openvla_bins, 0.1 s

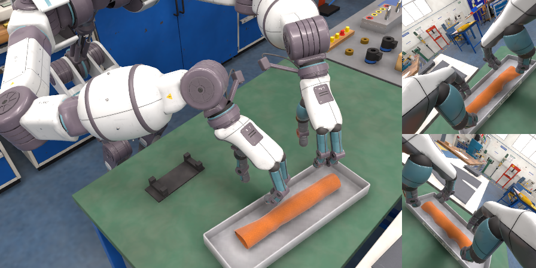R 124 106 801, 7 74 67, 74 41 -53, 50, tips 21 23 153, 30 93 155, 6 93 154. L 256 36 863, 5 75 66, -34 -60 72, 50, tips 21 -23 153, 30 -93 154, 6 -93 155. Camera 744, -7 -75 -66

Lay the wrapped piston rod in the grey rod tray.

115 120 132 128 128 128 107 128 128 128 128 128 128 128 128 128 120 116 135 128 128 128 108 128 128 128 128 128 128 128 128 128
